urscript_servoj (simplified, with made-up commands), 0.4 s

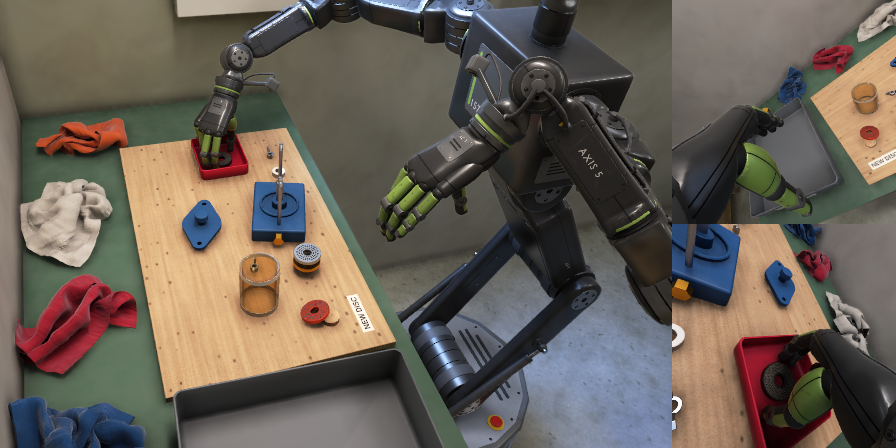R joints 79 59 -100 73 123 -40 -53, 549 -337 34, 1 3 -100, 67 74 3, 63, tips 15 7 124, 24 85 126, 6 85 126, -10 41 65, -22 39 57. L joints 95 70 -52 121 85 -102 47, 400 302 372, 0 0 -100, -100 0 0, 96, tips 15 12 123, 21 -106 124, 4 -106 125, -13 -107 122, -28 -104 102. Torso joints 462. Base. Camera 778 849 926, -31 -67 -67, -94 34 9
right: servoj([1.3734, 1.0257, -1.7524, 1.2702, 2.1517, -0.7065, -0.9310])
right: rq_move(87)
right: set_thumb([0.015, 0.007, 0.124])
right: set_index([0.024, 0.085, 0.126])
right: set_middle([0.006, 0.085, 0.126])
right: set_ring([-0.010, 0.041, 0.065])
right: set_little([-0.022, 0.039, 0.057])
left: servoj([1.6603, 1.2249, -0.9042, 2.1118, 1.4839, -1.7801, 0.8156])
left: rq_move(0)
left: set_thumb([0.015, 0.012, 0.123])
left: set_index([0.021, -0.106, 0.124])
left: set_middle([0.004, -0.106, 0.125])
left: set_ring([-0.013, -0.107, 0.122])
left: set_little([-0.028, -0.104, 0.102])
set_torso([0.462])
set_base([0.000, 0.000, 0.0000])

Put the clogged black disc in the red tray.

right: servoj([1.4233, 1.0525, -1.7477, 1.3123, 2.1186, -0.7422, -0.8776])
right: rq_move(86)
right: set_thumb([0.015, 0.008, 0.124])
right: set_ring([-0.010, 0.040, 0.066])
right: set_little([-0.022, 0.039, 0.060])
left: servoj([1.6605, 1.2259, -0.9037, 2.1127, 1.4847, -1.7802, 0.8157])
